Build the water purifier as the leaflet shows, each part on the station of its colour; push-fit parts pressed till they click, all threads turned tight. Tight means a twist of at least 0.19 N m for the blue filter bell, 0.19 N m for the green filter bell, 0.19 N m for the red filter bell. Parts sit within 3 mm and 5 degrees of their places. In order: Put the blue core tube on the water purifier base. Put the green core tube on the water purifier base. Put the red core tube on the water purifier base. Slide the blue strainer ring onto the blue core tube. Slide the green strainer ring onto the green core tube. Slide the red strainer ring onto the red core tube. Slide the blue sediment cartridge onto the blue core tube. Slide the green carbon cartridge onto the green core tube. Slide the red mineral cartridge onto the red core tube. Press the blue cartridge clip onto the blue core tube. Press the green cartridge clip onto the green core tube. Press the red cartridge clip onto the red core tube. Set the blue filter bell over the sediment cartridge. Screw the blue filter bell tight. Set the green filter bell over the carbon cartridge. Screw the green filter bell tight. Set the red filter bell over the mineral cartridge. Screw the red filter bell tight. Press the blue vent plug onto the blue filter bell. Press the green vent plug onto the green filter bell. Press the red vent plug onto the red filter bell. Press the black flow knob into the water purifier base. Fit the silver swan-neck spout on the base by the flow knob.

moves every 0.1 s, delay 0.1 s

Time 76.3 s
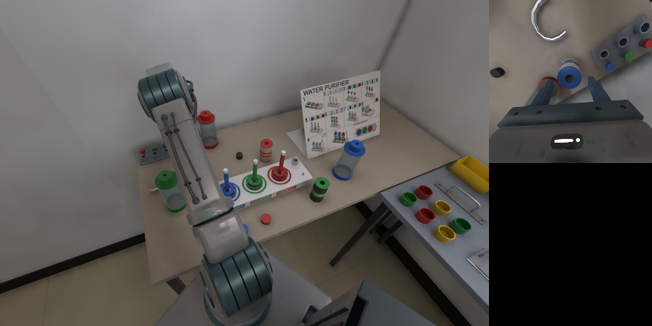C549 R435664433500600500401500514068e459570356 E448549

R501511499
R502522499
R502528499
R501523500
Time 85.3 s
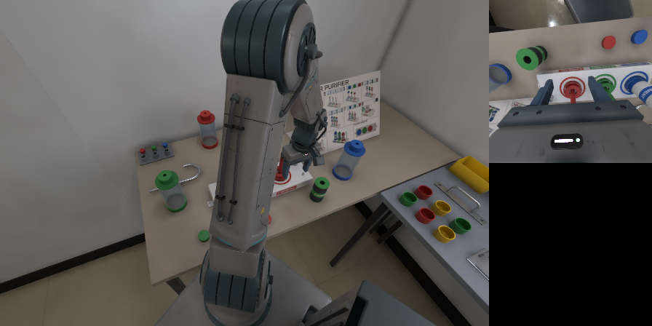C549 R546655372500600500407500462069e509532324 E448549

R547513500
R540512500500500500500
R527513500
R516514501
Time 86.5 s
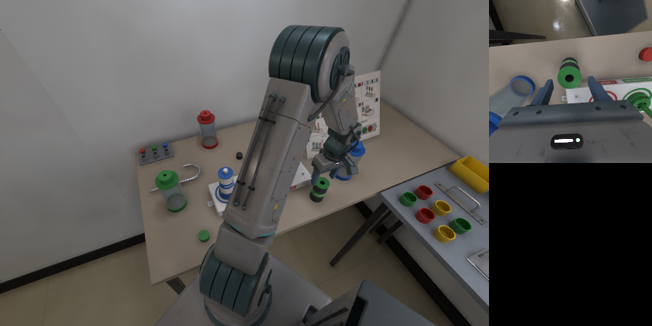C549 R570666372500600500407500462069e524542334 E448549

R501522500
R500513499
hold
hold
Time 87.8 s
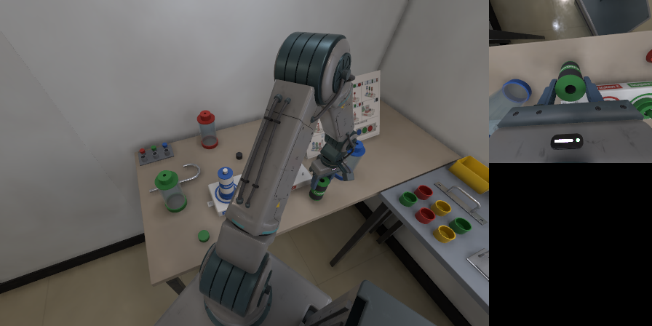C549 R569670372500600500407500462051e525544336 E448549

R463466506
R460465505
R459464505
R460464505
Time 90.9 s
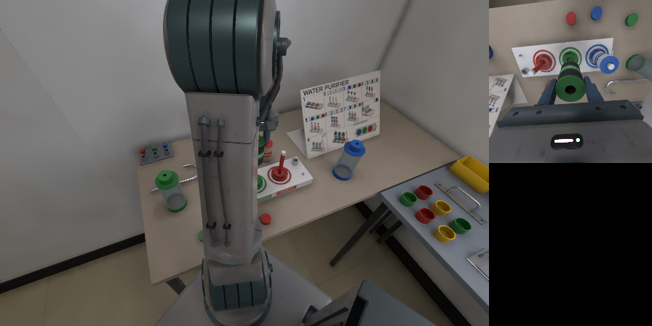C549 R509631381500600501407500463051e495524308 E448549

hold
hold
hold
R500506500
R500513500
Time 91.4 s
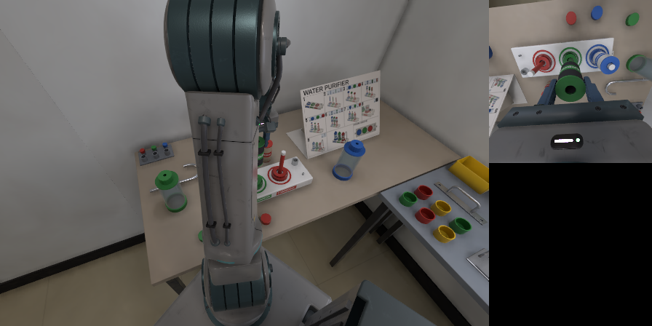C549 R509632381500600501407500462051e495525308 E448549

R500521500
R500527500
R500537500
R500543500
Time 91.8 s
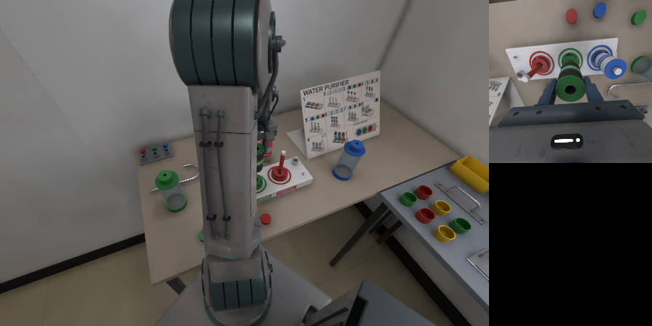C549 R509642381500600501407500463051e495526313 E448549

R500537500
R500525500
R500515499
R500511499
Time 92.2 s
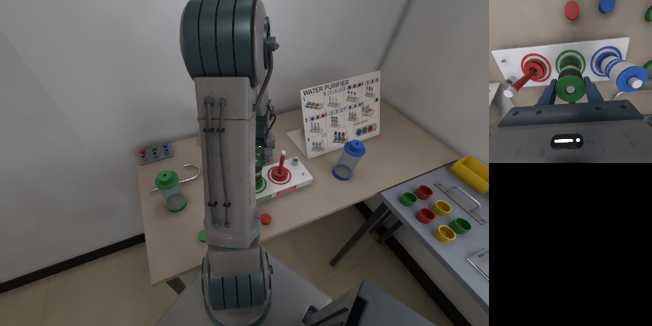C549 R509655381500600501407500462051e495530323 E448549

R500507500
R500504500
R500502500
hold
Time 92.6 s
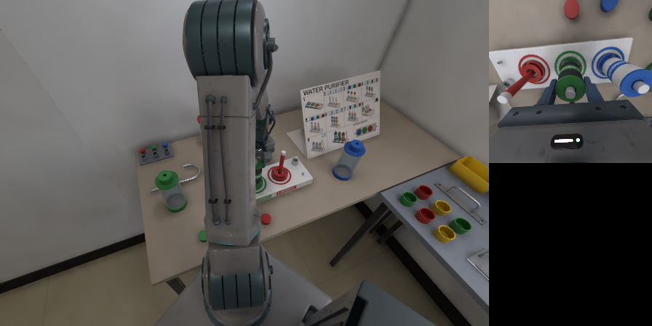C549 R509658381500600501407500463051e495532326 E448549

hold
hold
R500500500500500500515
hold
hold
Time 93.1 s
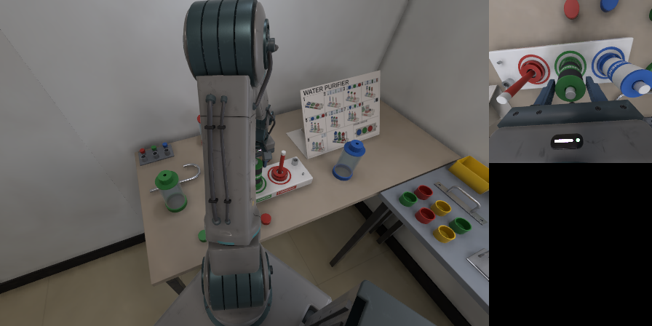C549 R509658381500600501407500463066e495532326 E448549

hold
R500492500
R500478500
R500467501
R501463504
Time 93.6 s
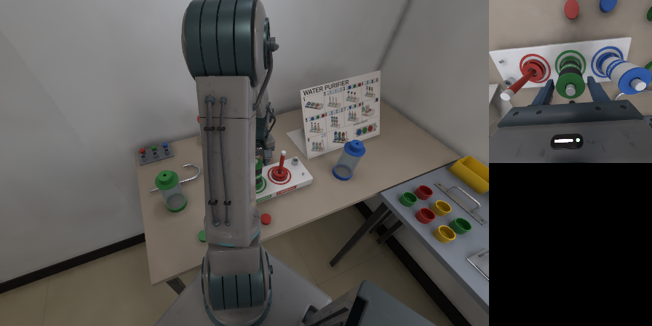C549 R509655381500600501407500462066e495531323 E448549

R503470510500500500503
R506481519
R509496528
R512509536
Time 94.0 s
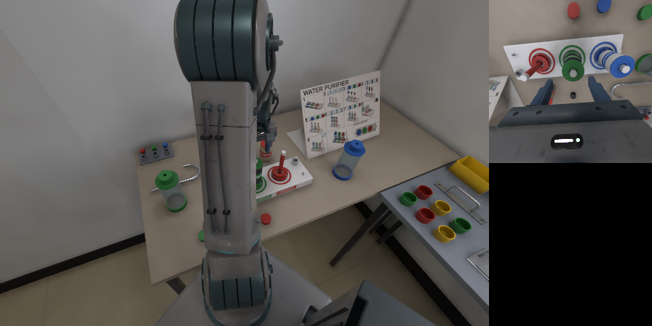C549 R511643385500600501407500462069e495528318 E448549

R514518542
R515524545
R515526546500500500500
R515526545
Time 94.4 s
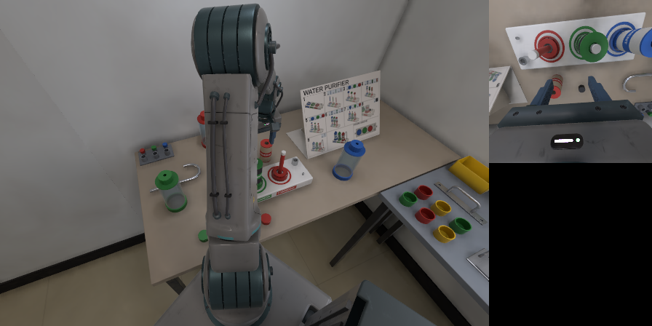C549 R516648401499600501407500462069e496536333 E448549

R513524542
R512522536500500499500
R508520527
R505518517
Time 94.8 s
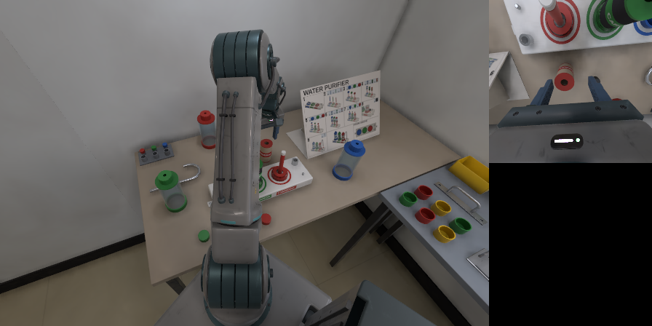C549 R522660419500600500407500463069e500552352 E448549

R503513508
hold
R500502500
hold
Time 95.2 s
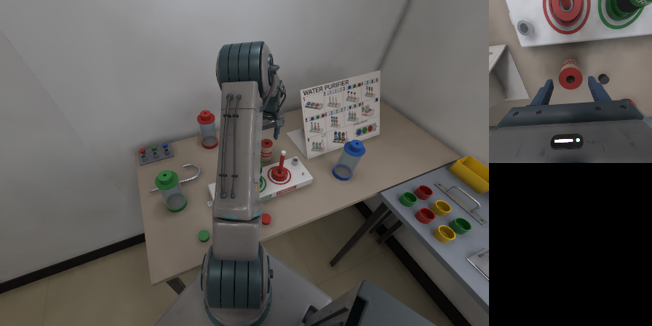C549 R523664423500600500407500463069e501555354 E448549

hold
hold
R500511501
R499522502
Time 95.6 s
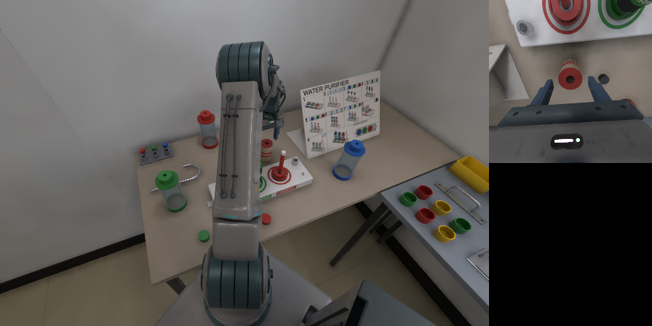C549 R523664423500600500407500463069e501555354 E448549

R499528501
R500523501
R500513499
R500505500
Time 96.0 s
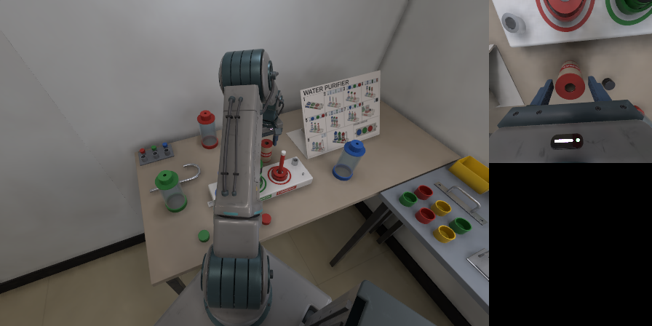C549 R523674423500600500407500463069e501560358 E448549

hold
R500500500500500500477
hold
hold
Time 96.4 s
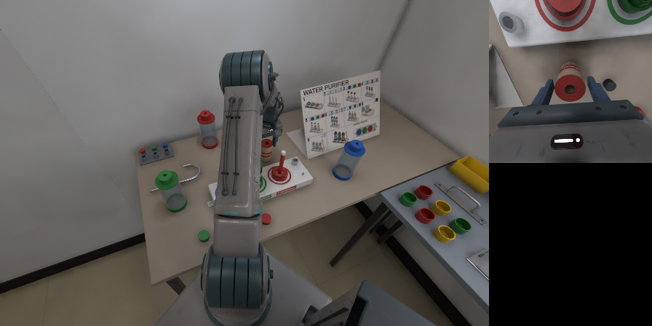C549 R523675423500600500407500463050e501560358 E448549

hold
R500497500
R500484500500500500495
R500468500
R500453499
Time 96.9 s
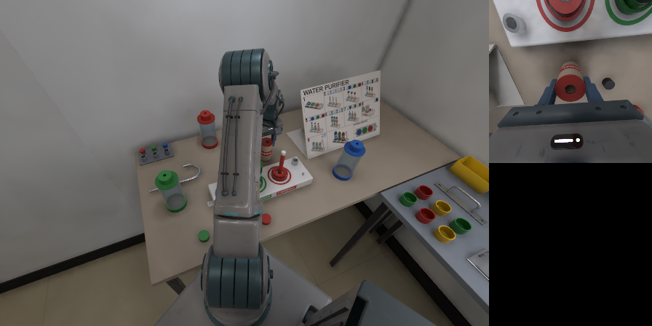C549 R523671423500600500407500463050e501559357 E448549

R500446498
R502443496
R503444492
R506446485
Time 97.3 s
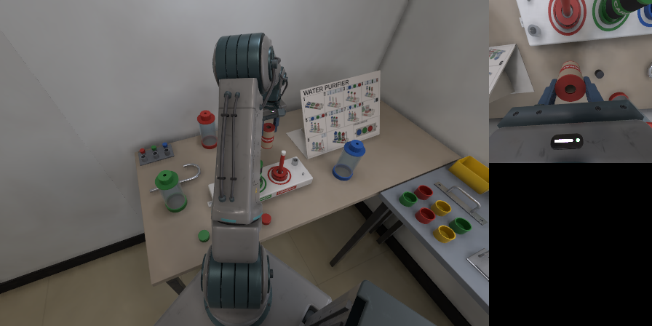C549 R523650422500600500407500462050e500550349 E448549

R509450477
R513457467
R515465459
R517474455
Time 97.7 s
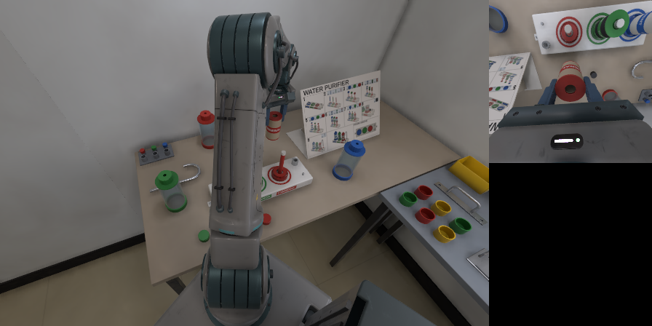C549 R528629409500600500407500463050e501536332 E448549

R517482455
R515492462
R511501470
R507510482
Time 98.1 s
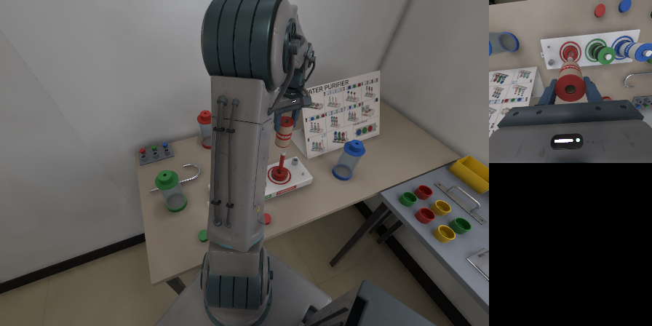C549 R534624395500600500407500463050e501530322 E448549

R503515491
R501511497
hold
hold
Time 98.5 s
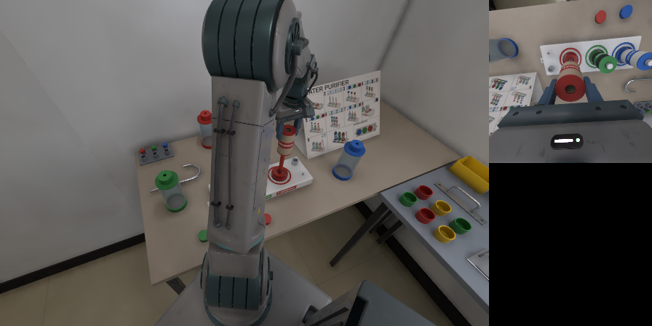C549 R535629391500600500407500462050e502529320 E448549

hold
hold
R500500500
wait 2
R500501501
R499502502
R499504502
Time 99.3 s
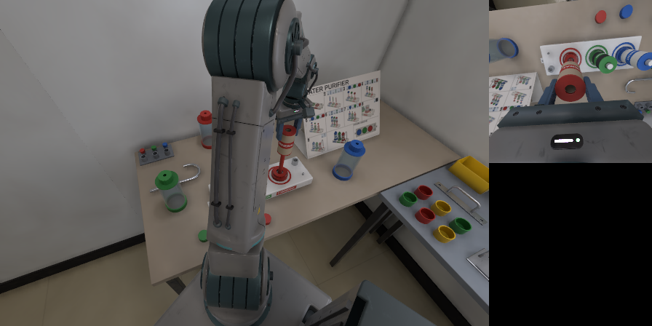C549 R535629391500600500407500462050e502529320 E448549

R499504501
R500504500
R500504500
R500504500
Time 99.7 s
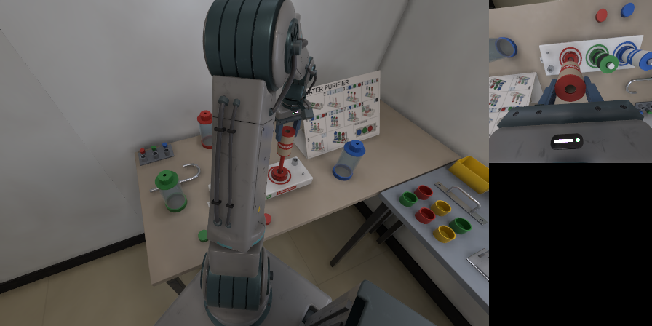C549 R535631392500600500407500462050e502530321 E448549

R500503500
hold
hold
hold
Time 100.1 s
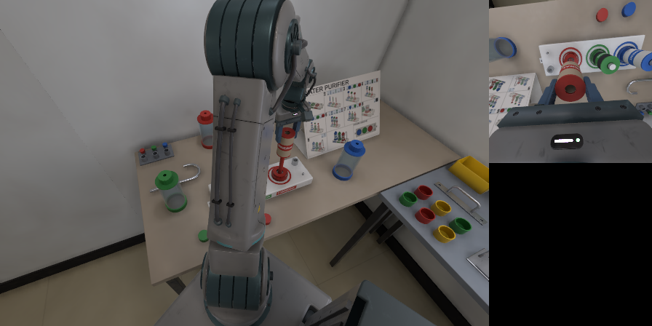C549 R535632392500600500407500462050e502530322 E448549

R500506500
R500513500
R500521500
R500527500
R499536499
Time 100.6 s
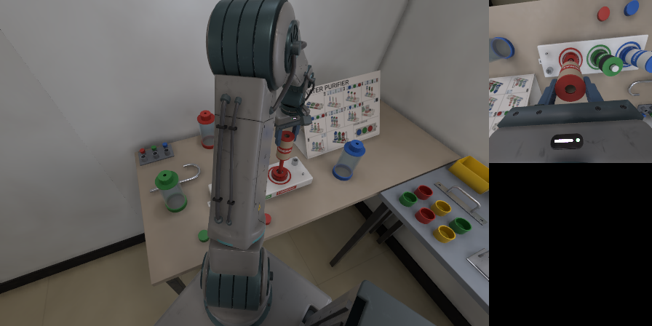C549 R535637392500600500407500463050e503531324 E448549

R499543500
R500537500
R501526500
R500515500
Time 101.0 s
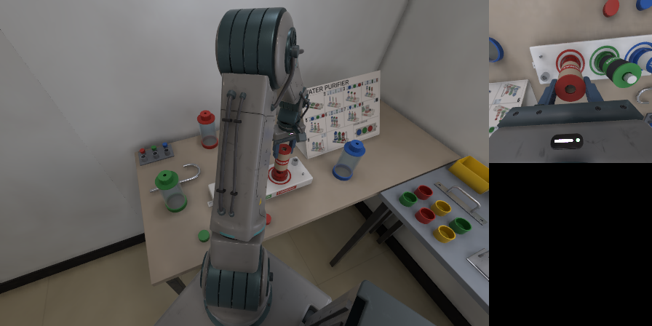C549 R535654392500600500407500463050e505537334 E448549

R499510500
R499507500
R500504499
R500502499
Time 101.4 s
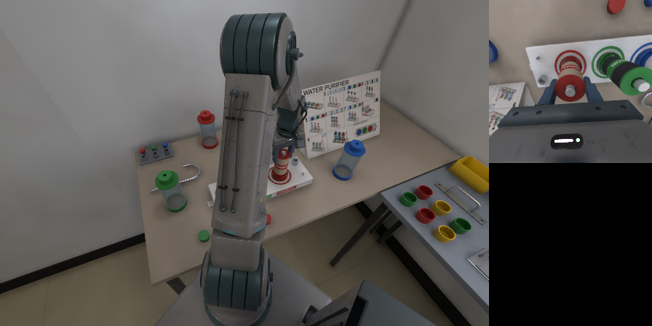C549 R535658392500600500407500463050e505538336 E448549

R500500500
hold
hold
R500500500500500500516
hold
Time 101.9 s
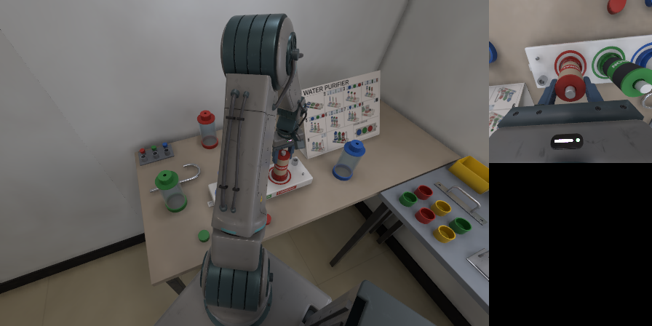C549 R535659392500600500407500463050e505539336 E448549

hold
hold
R500491499
R500476500
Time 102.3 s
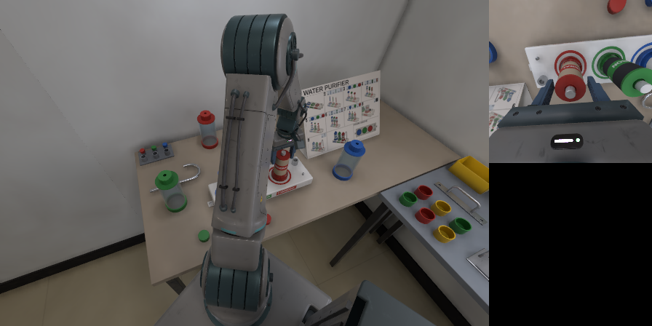C549 R535659392500600500407500463066e505539336 E448549

R499465498
R497462494
R494470487498502500488
R489482478497504499500
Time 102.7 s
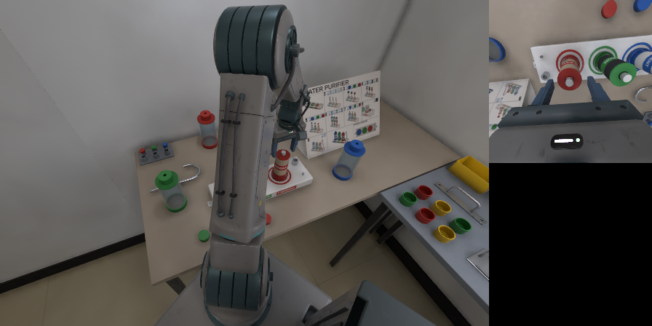C549 R534647391500600500407500462066e503534329 E448549

R484497468494506498500
R479510459492508497500
R477519454491510497500
R475524452490511498500
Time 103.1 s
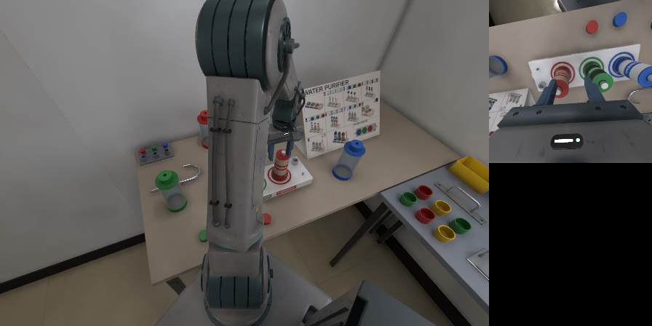C549 R527645376503600491404500472054e498529320 E448549

R475526451489512498500
R474527453488513498500
R473529455488513498500
R472531457488512499500
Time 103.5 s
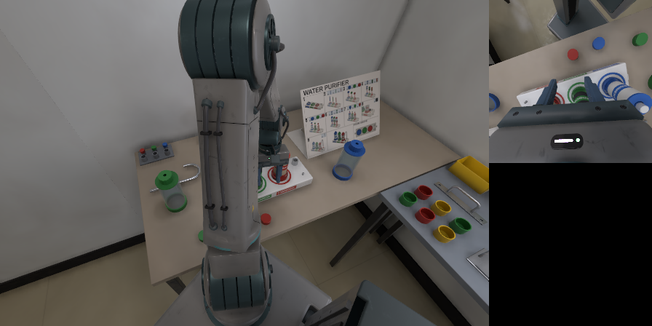C549 R518655359503597478401500487054e495529321 E448549

R471533460488512500500
R470536465489512501500
R471536471490510501500
R475534477492508501500
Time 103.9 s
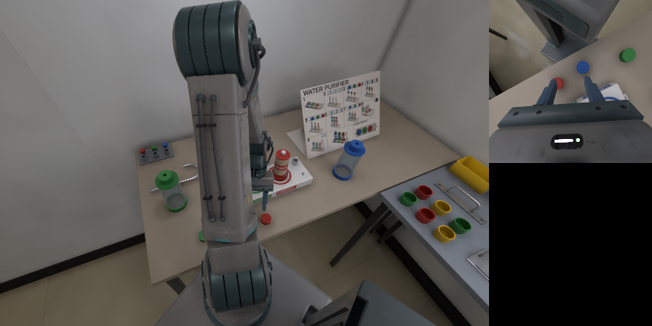C549 R506669343499593462400500504054e490535331 E448549

R481529484494506501500
R488524490496504500500
R494516496498503500500
R498508499
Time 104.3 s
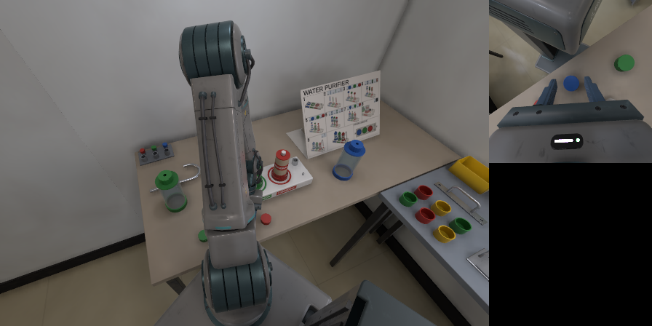C549 R497682335494588453401501513054e488546345 E448549

hold
hold
hold
hold
R501507500
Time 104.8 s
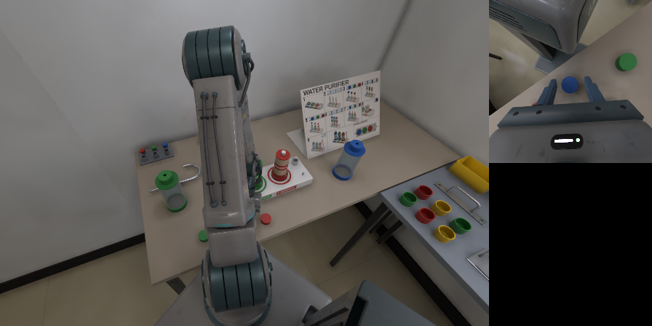C549 R497683335493588453401500514054e488546345 E448549

R503514500
R502517501
R501515501
R500509500
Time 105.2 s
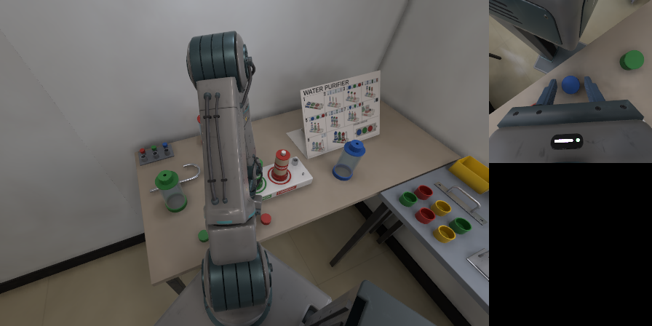C549 R498688335493588453401500514054e489551351 E448549

hold
hold
R500500500500500500460
R500500500500500500460
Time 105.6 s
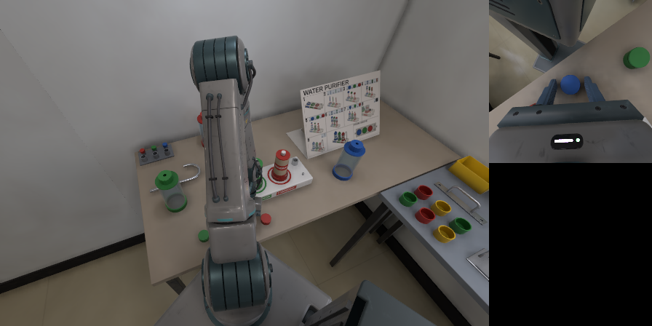C549 R498690335493588453401500514051e489552351 E448549

R500500500500500500463
hold
R500498500
R500485500
R500469500500499500500
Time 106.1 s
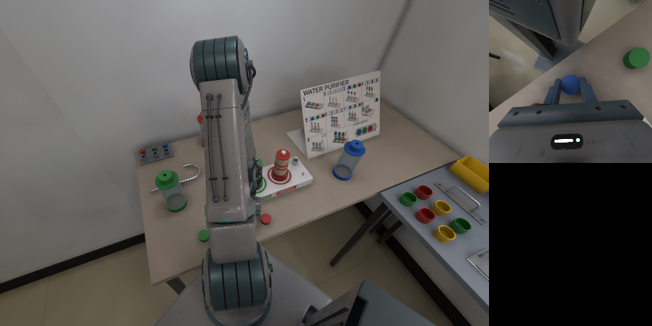C549 R498690335493588453401500514037e489551351 E448549

R499455502500498500500
R498448504500496500500
R497446510500492500500
R495447515499488500500
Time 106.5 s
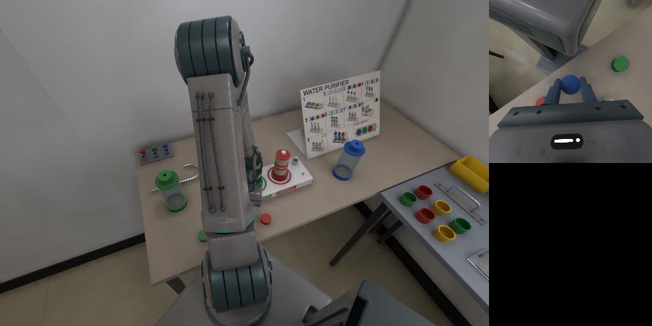C549 R498674336495589454401500511037e487539337 E448549

R491450522499485500500
R488454529499483500500
R485461537500482500500
R483467542500483500500
